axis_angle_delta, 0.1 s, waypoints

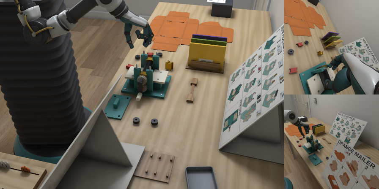R 500 -307 160, 6 -18 -98, 96 28 0, 37, tips 15 21 125, 23 72 126, 6 73 126, -10 40 66, -22 40 59. Base. Camera 521 -1348 720, -1 79 -61, 100 0 -1

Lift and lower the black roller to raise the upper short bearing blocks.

position: 0.9 -1.6 -0.7; rotation: -0.33 -0.05 -0.94 9.7; gripper: 3.7; thumb: 0.0 0.0 0.0; index: 0.0 0.0 0.0; middle: 0.0 0.0 0.0; ring: 0.0 0.0 0.0; little: 0.0 0.0 0.0
base: 0.0 0.0 0.0
